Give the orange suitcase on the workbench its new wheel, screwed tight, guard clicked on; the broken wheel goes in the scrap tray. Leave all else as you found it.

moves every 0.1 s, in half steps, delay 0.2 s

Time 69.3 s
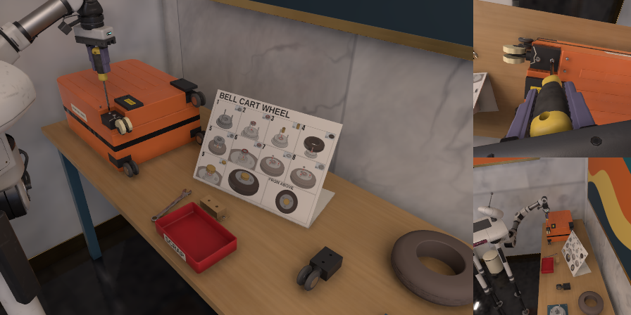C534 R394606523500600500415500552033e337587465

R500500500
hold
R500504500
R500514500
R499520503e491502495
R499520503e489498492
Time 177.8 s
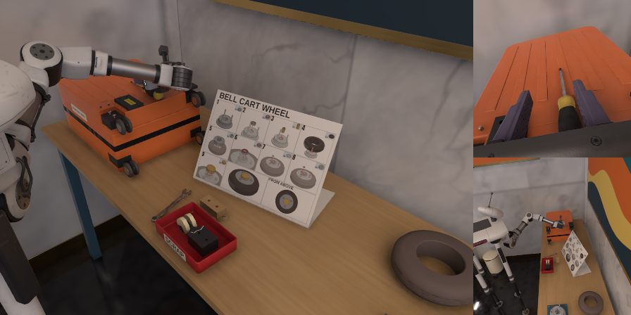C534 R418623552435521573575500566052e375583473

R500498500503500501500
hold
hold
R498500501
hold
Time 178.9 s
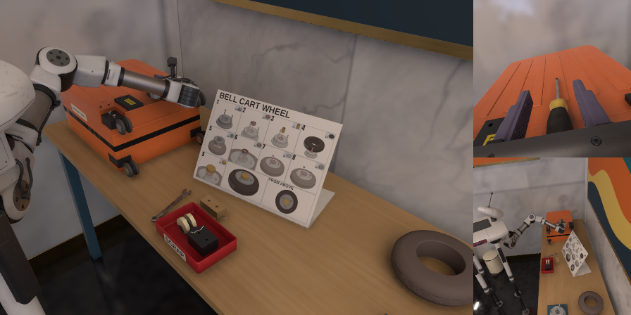C534 R420627553434507575575500566052e382587474

R499524498
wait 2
R500500500500500500460
R500500500500500500460
R500500500500500500460
hold
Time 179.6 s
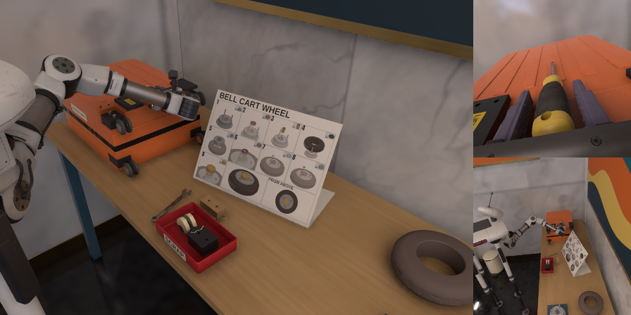C534 R420635553435507576576500565052e383593476

R500498500500500500460
hold
hold
hold
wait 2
R500500500
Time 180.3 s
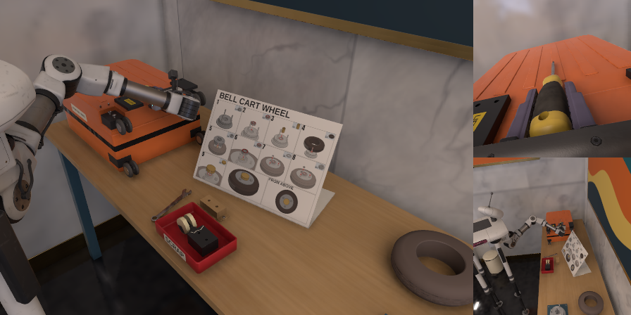C534 R420635553435507575576500565033e383592476

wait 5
R502500499
hold
hold
hold
R496456495493500490500
R490412489482498475500
R479392470471492447500
R471408452461486423500
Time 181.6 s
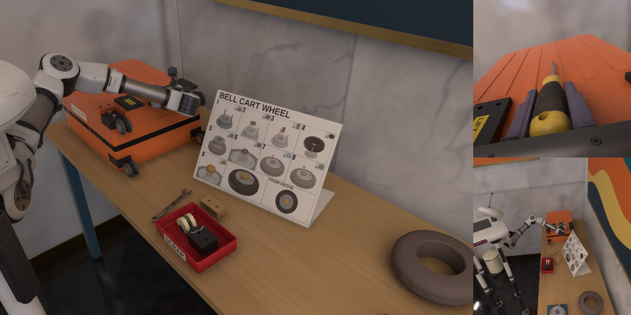C534 R420630553435512575576499565033e382591476

R462420438464476409500
R455424428471464405500
R449432416473452409500
R448440409468444413500
R448454409460436419500
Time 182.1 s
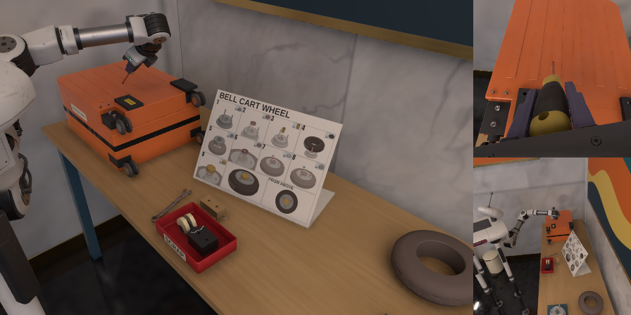C534 R411608539453571553552473581033e360578469

R454466416455430424500e434516482
R465482430458424438500e447508481
R475498448464424453500e454492473
R488526470476448474500e464498480
R493544490
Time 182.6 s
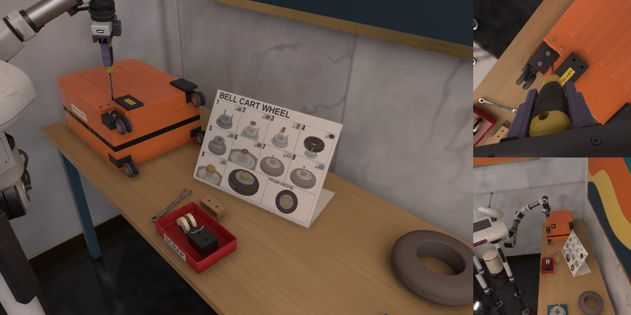C534 R401598519493599508483491598033e342580463

R499538498
hold
hold
hold
R497508504
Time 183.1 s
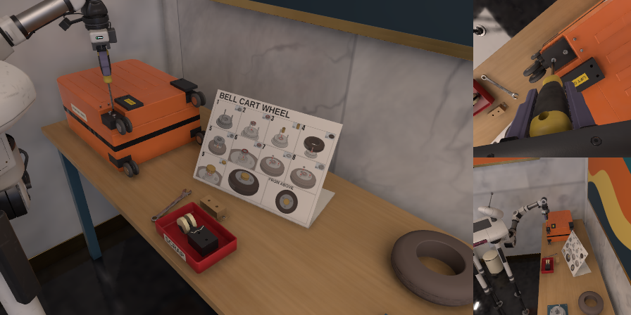C534 R399605516500600500468500595033e336581461

R497516504
R497518504
R498514501
R500510500
hold
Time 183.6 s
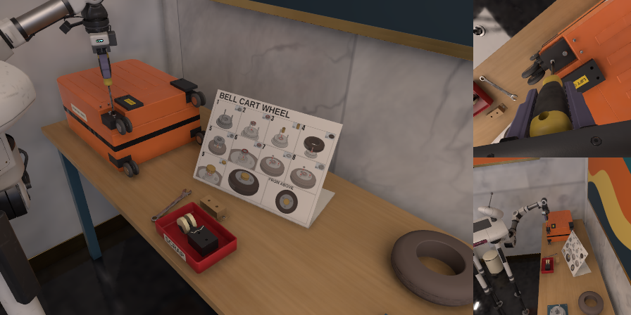C534 R399607517500600500468500595033e335582461

hold
R499510503
R499510503498508501500
R498510501498548501500
R497510499501594502500
R496510500501622502500e494508501
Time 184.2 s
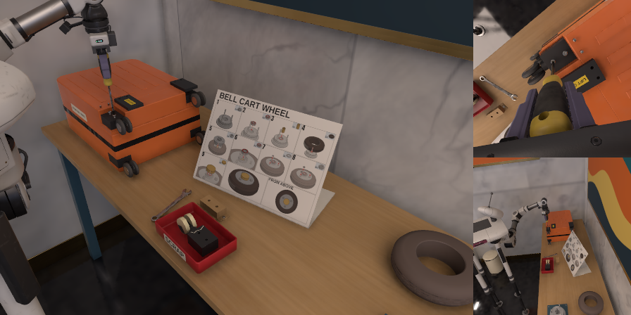C534 R399607516500600500469500595033e335582461

R496510500500630500500e495510503
R495510503500630500500e491502495
R496510502501630502500e496506500
R496510502501630502500e495502498
R497510504501630502500e497502499
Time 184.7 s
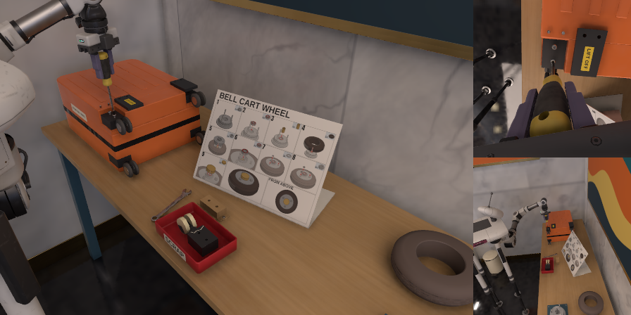C534 R398607516500600500560500580033e335584462

R495510504500630500500e497510504
R496510506500630500500e497504499
R498510505500630500500e498506501
R498510505500630500500e496500497
R501510506500630500500e501502502
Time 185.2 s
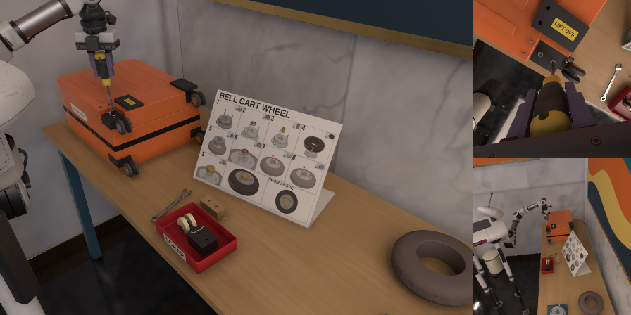C534 R397607516500600500599500483033e334584462

R501510506500630500500e501510506
R503510505500630500500e501504502
R502510504500632500500e499506503
R504510503500630500500e501504502
R504510503500630500500e501504502
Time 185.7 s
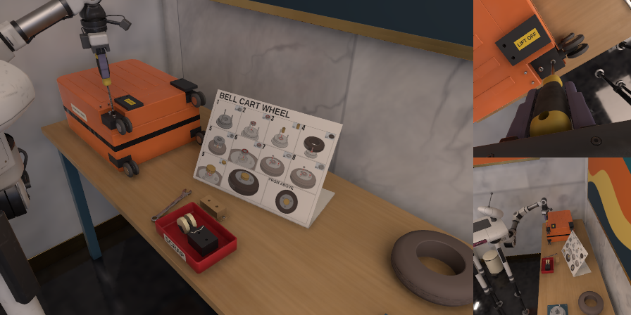C534 R398607517500600500529500404033e335584462

R504512503500630500500e502506504
R503508501500630500500e500498500
R503510501500630500500e503506505
R503510501500630500500e501502502
R502510499498630501500e501502502
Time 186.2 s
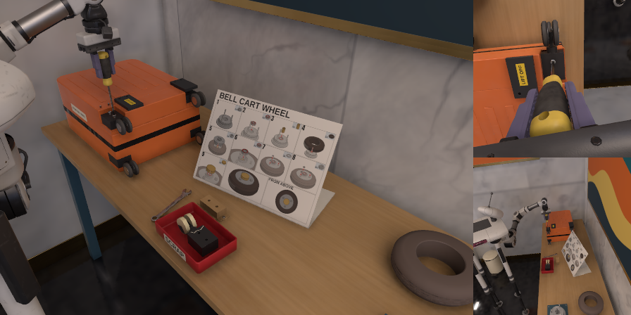C534 R398608518500600500427500432033e335584462

R502510499500630500500e501510506
R501510497500630500500e501522511
R501510497500622500500
R500510500498582501500
R500510500
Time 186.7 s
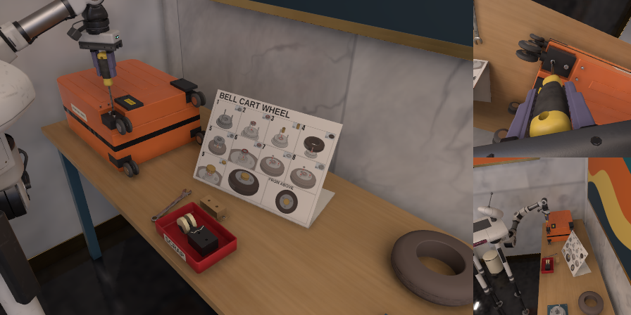C534 R399608517500600500406500535033e336586463

hold
hold
R498500501498502501500
R500492500498494501500
R499490503500452500500
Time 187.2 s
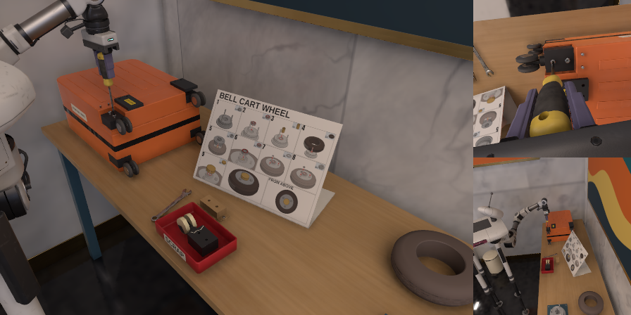C534 R399608517500600500425500566033e336588464

R499492503501406502500
R497496504501378502500
R499500503498372501500
R499500503500372500500
R496500502500372500500
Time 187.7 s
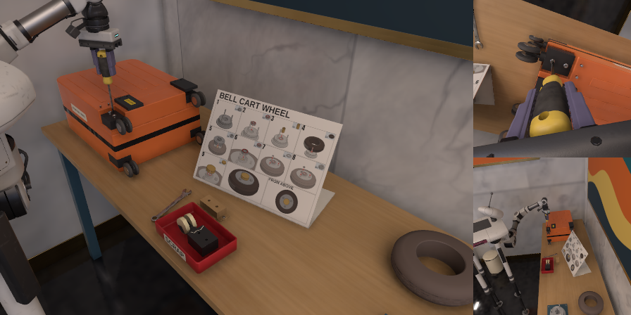C534 R399606518499600500402499519033e336584463

R496498502500372500500
R496498500500370500500e498464477
R497498499500370500500
R496498497500370500500e497484488
R496500497500372500500e495502498
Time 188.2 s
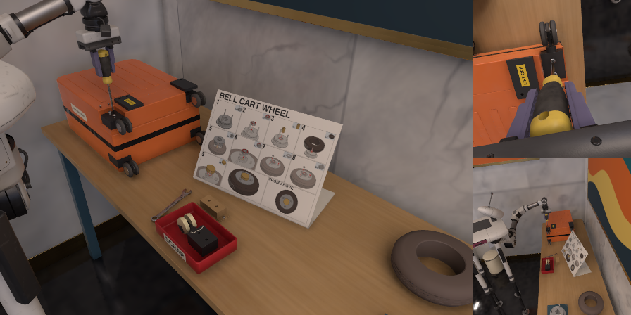C534 R398607518500600500439500421033e336577459

R497502499500372500500e494506501
R499500498500372500500e495502498
R498498496500370500500e496500497
R500500496500370500500e496498497
R500500496500370500500e498496496
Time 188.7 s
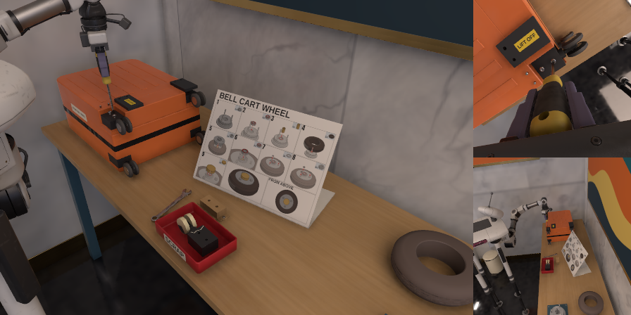C534 R397606518500600500544500410033e335575457

R503500496500372500500e499504503
R501500497500372500500e500500500
R504500498500372500500e501502502
R503498496498370501500e503494496
R504500498498370501500e503500501
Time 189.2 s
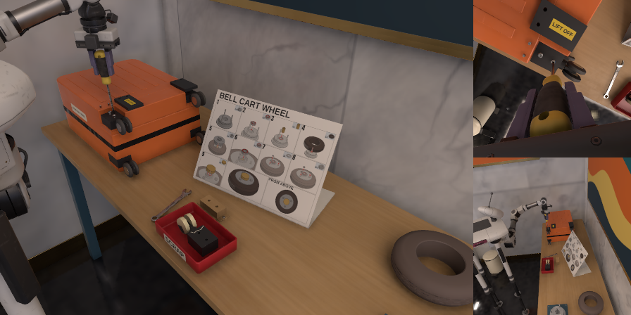C534 R398607517500600500600500499033e335575457

R503500501500378500500e502498499
R503510501500420500500
R502516499500474500500
R497514499500544500500
R496510502500596500500
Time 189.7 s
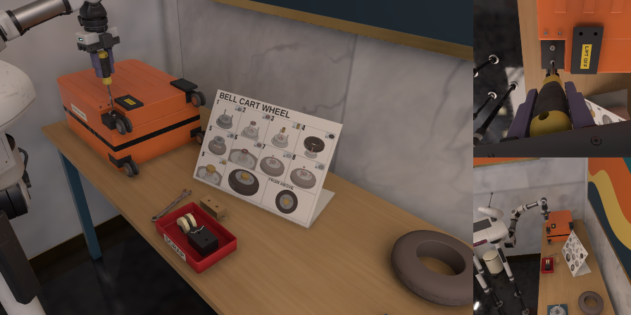C534 R398607516500600500554500584033e335575456

R495510503500624500500
R497510504500628500500e495528513
R497510504500630500500
R497510504500630500500
R498510505500632500500
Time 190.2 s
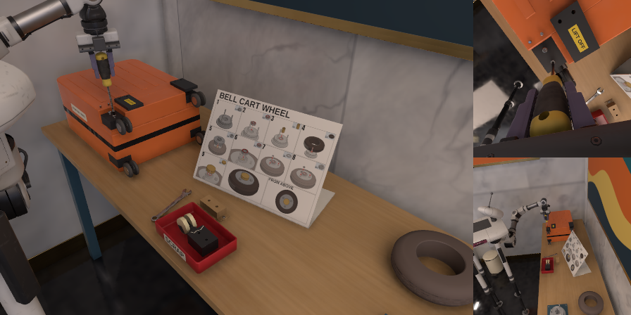C534 R398608516500600500596500527033e334580459

R498510505500632500500e501518511
R498510505500632500500e500508504
R500510504500630500500e498504501
R501510506500630500500e500500500
R503510505500630500500e503508505
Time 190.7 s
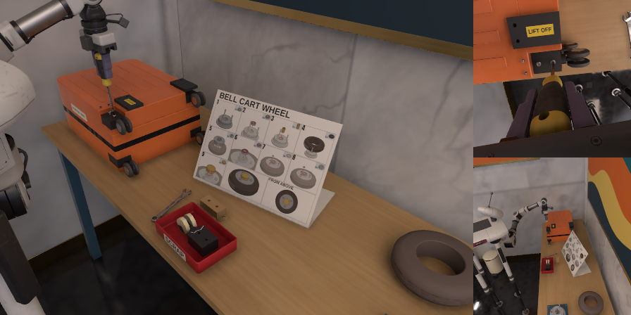C534 R398608517500600500567500426033e334584462

R502510504500632500500e501502502
R502510504500632500500e501504502
R502510504500630500500e500508504
R504510503500630500500e501502502
R503510501500632500500e500506504
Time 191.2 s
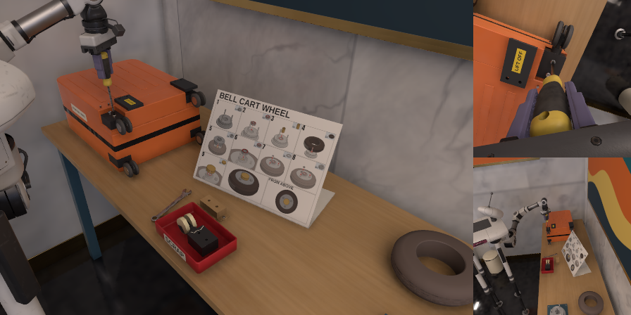C534 R398608518500600500463500407033e335584462

R503510501500632500500e500502500
R502510499500630500500e498504501
R502510499500630500500e500510504
R501510497500632500500
R502510499498624501500
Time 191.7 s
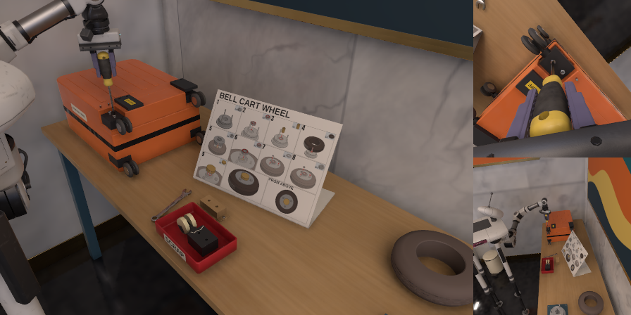C534 R399608517500600500400500491033e336584463

R500510500498582501500
hold
hold
hold
R498500501500502500500
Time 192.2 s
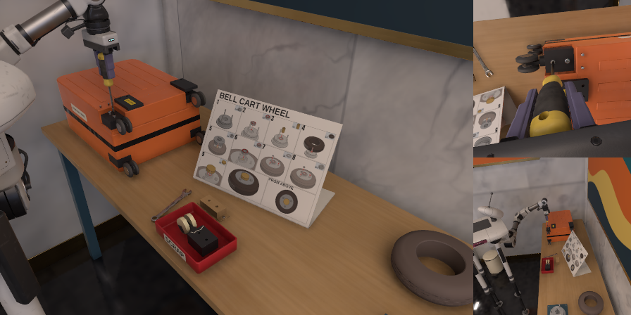C534 R399608517500600500424500565033e336588465

R498492501500496500500
R499490503500454500500
R499492503500406500500
R499498503500378500500
R497500504498372501500
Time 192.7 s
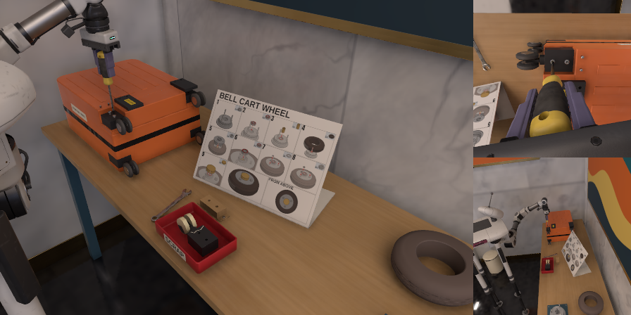C534 R399607517500600500413500550033e336587464

R497500504498370501500
R496498502500370500500
R496498502500372500500e496464478
R496500500500372500500
R497500499500370500500
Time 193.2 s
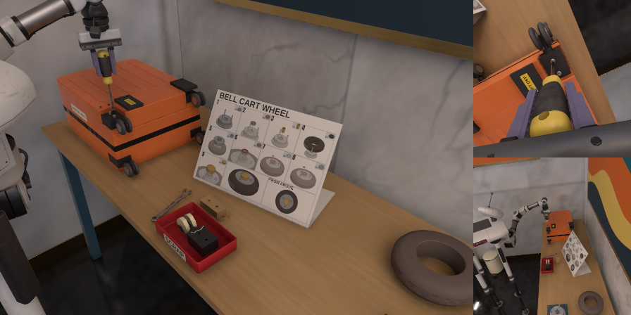C534 R398607518500600500417500445033e336581461

R497500499500370500500e498490490
R497498499500372500500e497496495
R496500497500372500500e493506499
R498500496500370500500
R500500496500370500500e497502499
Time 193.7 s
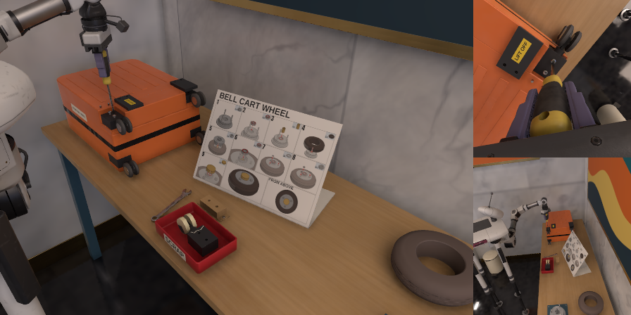C534 R398607518500600500512500401033e336575457

R500498496498370501500e499504503
R501500497498372501500e500506504
R501500497500372500500e499498498
R503500496500372500500e499498498
R503498496500370500500e499504503
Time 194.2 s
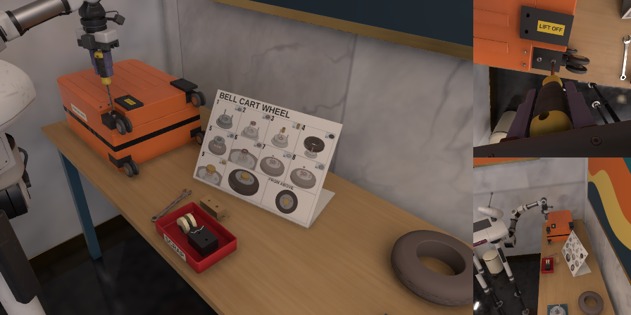C534 R397607517500600500594500467033e335575457

R503498496500370500500e500498500
R504500498500370500500e501502502
R502502499498378501500e503498501
R503510501498420501500
R500518500500474500500
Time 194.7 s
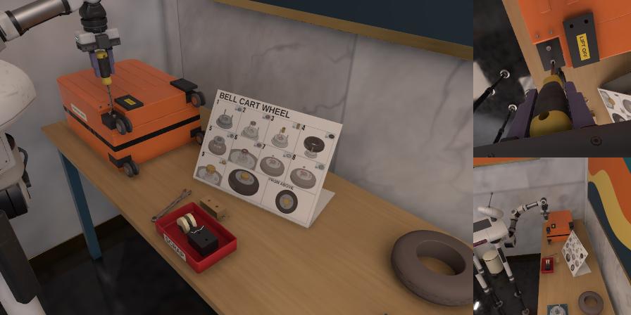C534 R398607516500600501571500570033e335575457

R500514500500544500500
R496512502500596500500
R495510503498624501500
R495510503500630500500e495528513
R495510503500630500500
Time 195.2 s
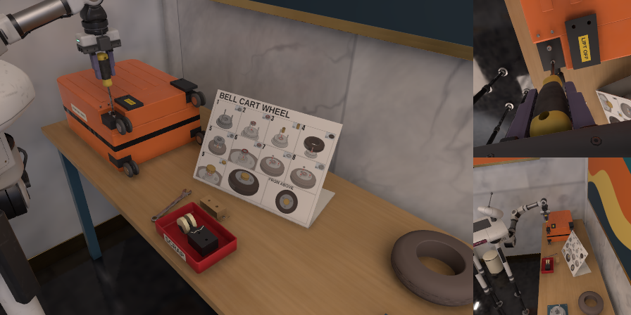C534 R398608516500600500582500557033e334577458

R497510504500630500500
R498510505500632500500
R498510505500632500500e502512508
R498510505500632500500e500508504
R500510504500630500500e500508504
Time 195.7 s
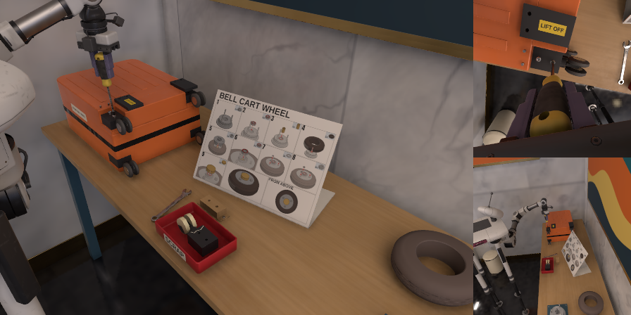C534 R398608517500600501588500452033e334584461

R501510506500630500500e502504504
R501510506500632500500e503508505
R503510505500632500500e500504500
R504510503500632500500e501504502
R504510503500630500500e500500500
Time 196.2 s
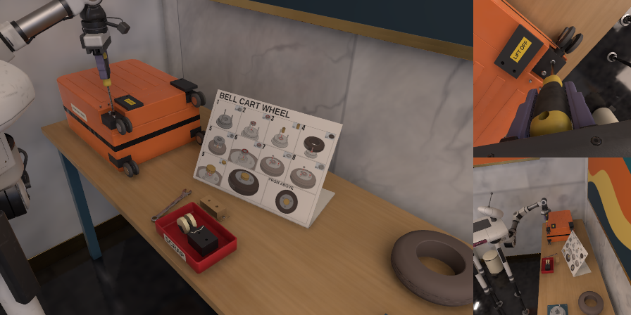C534 R398608518501600500496500400033e335585462

R504510503500630500500e500500500
R503510501500632500500e500510504
R503510501500632500500e497502499
R502510499499632498500e498506501
R502510499499630498500e498514505
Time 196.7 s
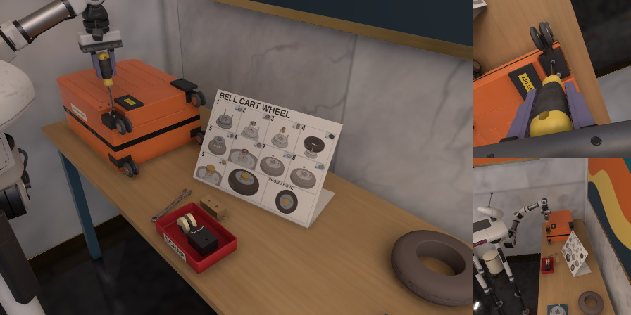C534 R399608518500600500409500459033e336584463

R502510499500630500500e499528512
R502510499500624500500e496508502
R500510500500582500500e495494494
R500510500499536498500
hold
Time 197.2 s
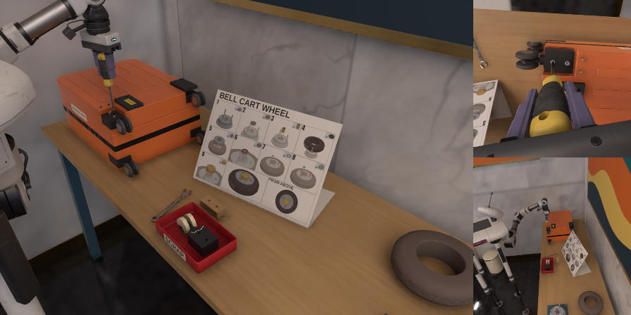C534 R399608517500600500420500560033e336586464

hold
R501500502
R501492502500494500500
R499490503500454500500
R499492503500408500500
R497498504500378500500
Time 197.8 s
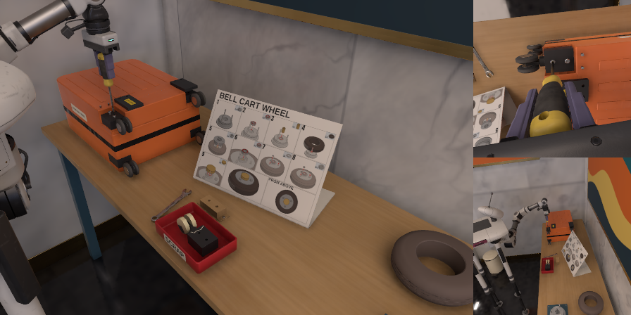C534 R399608517500600500424500565033e336585463

R497500504500372500500
R496498502500370500500e499464478
R496498502500370500500
R496498502500370500500e499482489
R496500502500372500500
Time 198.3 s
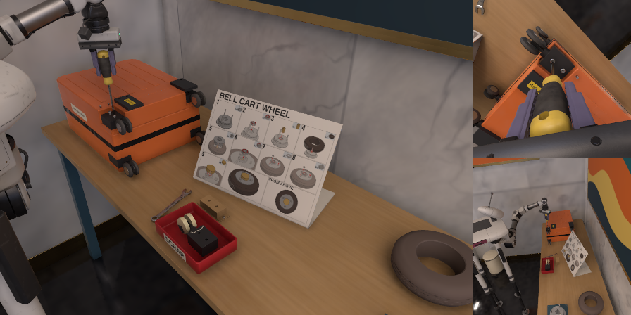C534 R399607518500600500403500475033e336578459

R496500500500372500500e496502500
R496500497500372500500
R496500497499370498500e496504500
R496500497500370500500e498498496
R498500496500370500500e496506502
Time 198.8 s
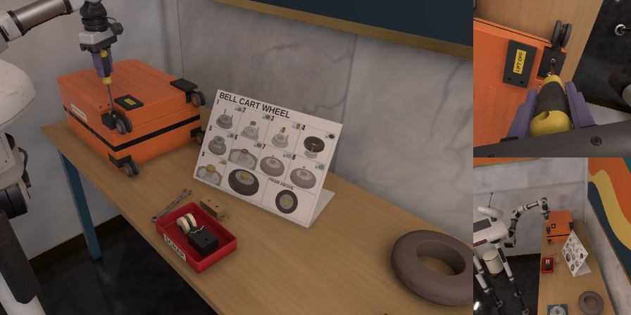C534 R398607518500600500479500402033e336575457

R500500496500372500500e496498497
R500500496500372500500e497506504
R501500497498370501500
R501500497498370501500e501502502
R501498497500370500500
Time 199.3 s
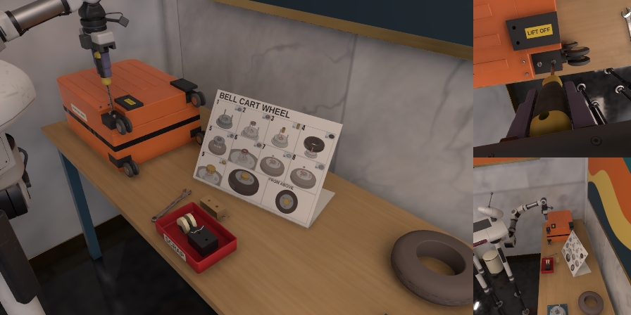C534 R397607517500600501578500438033e335575457

R503500496500372500500e498504501
R504498498500372500500e501502502
R504500498500370500500e501508506
R504502498500378500500
R502510499500420500500
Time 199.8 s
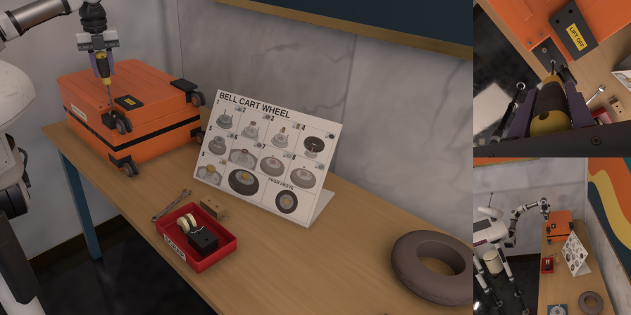C534 R398607516500600500590500543033e335575457

R500516500498474501500
R498514501500542500500
R496512502500596500500
R496510502498624501500
R495510504498630501500
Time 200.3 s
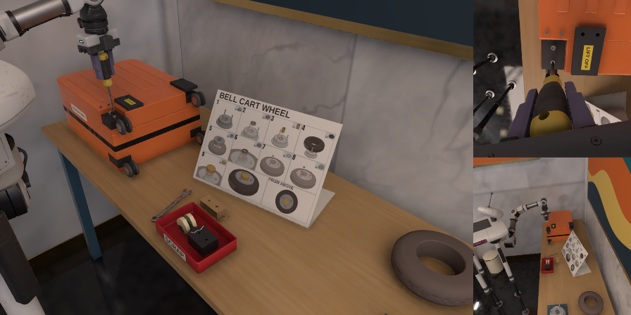C534 R398608516500600501561499579033e335575456

R495510504500630500500
R495510504500630500500
R497510504500632500500
R498510505500632500500e501520511
R498510505500632500500e498504501
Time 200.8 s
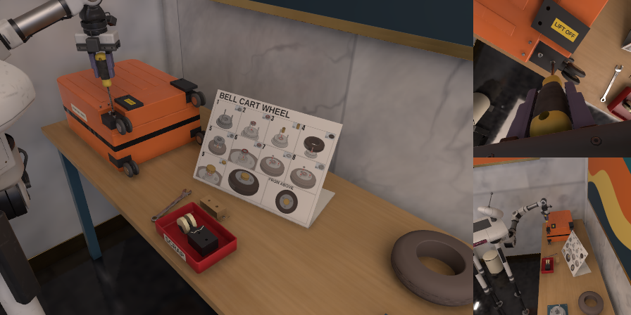C534 R398608517501600501599500484033e334583461

R500510504500630500500e502506504
R501510506501630502500e503500501
R503510505501632502500e504504505
R503510505500632500500e500500500
R502510504500630500500e500500500
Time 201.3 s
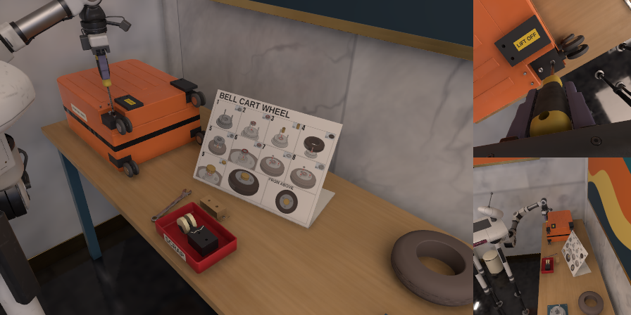C534 R398608517501600500529500404033e334585462

R502510504500630500500e500508504
R504510503500632500500e501502502
R503510501500632500500e501504502
R503510501500630500500e498506501
R502510499500630500500e497504499
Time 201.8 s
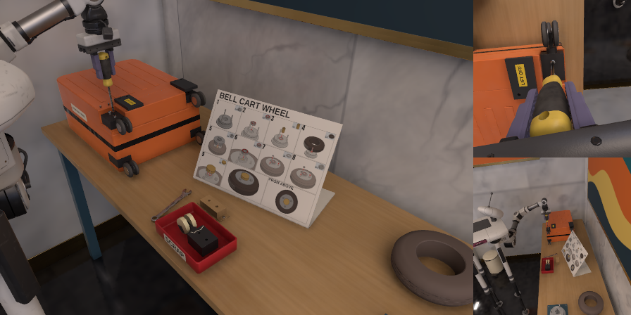C534 R398608518500600500427500432033e335585463

R502510499500632500500e500508504
R502510499500632500500e499518507
R502510499500622500500e499528512
R500510500499582498500
hold
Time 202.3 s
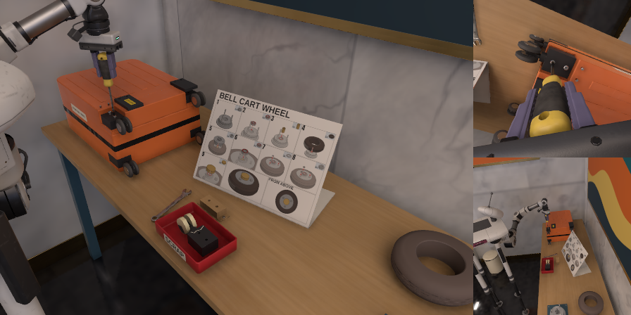C534 R399608517500600500406500535033e336586463

hold
R501510502500502500500
hold
R501506502
R501496502500502500500
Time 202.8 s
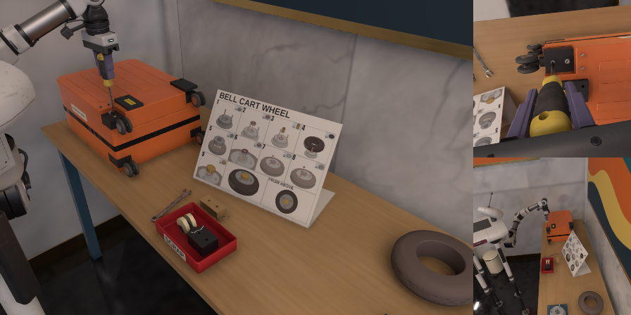C534 R399608517500600500424500565033e336588464

R501492502500476500500
R501490502500428500500
R499494503500388500500
R497498504500374500500
R497500504500372500500
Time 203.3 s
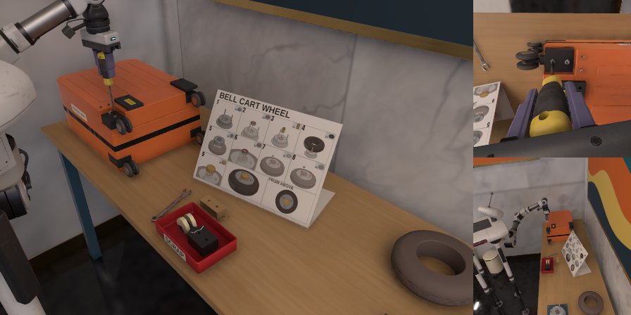C534 R399607517500600500413500549033e336586464

R496500502500372500500
R496498502500370500500
R496500500500370500500e499464478
R497500499500372500500
R497500499500372500500e497484488
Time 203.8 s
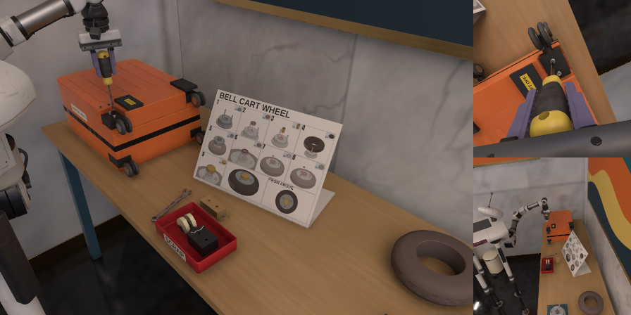C534 R398607518500600500417500445033e336579460

R496498500499370498500
R496500500499370498500e496504500
R496498497500372500500e497502499
R500500496500372500500e497508504
R500500496498370501500e498496496
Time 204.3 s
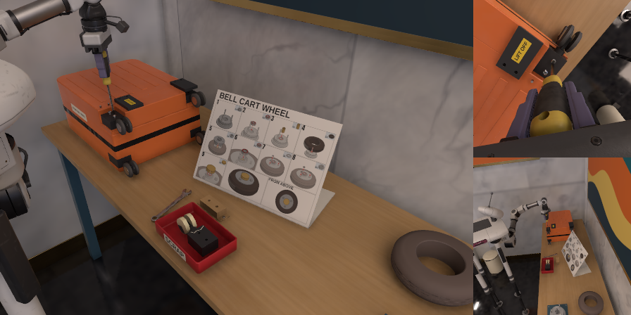C534 R397607518501600500513500401033e335575457

R500500496498370501500e501500502
R501498497500370500500e500494496
R503500496500372500500e497502499
R501500497500372500500e498502501
R501500497498372501500e501502502
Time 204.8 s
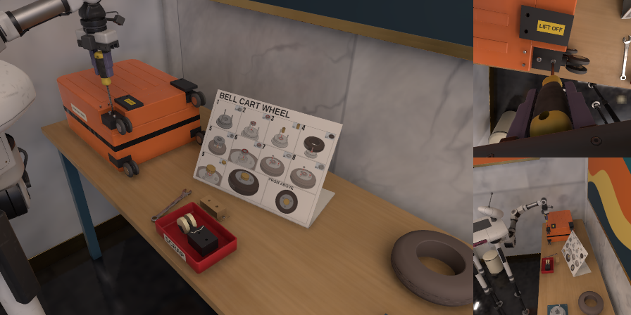C534 R397607517500600500595500467033e335575457

R504500498498370501500e503500501
R505500497500370500500e503498501
R504504498500396500500
R500514500500444500500
R498516501500510500500
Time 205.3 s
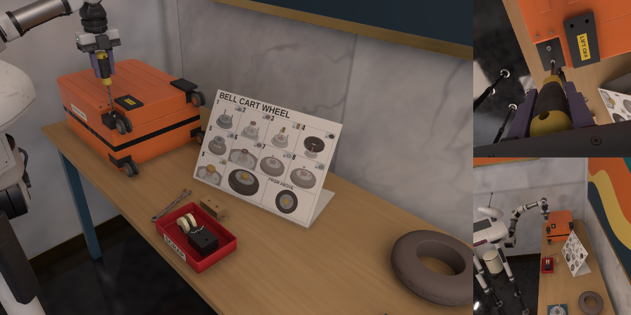C534 R398607516500600500571500570033e335575457

R498512501500572500500
R496512502498612501500
R496510502498628501500
R495510504500632500500e496530515
R495510504500632500500
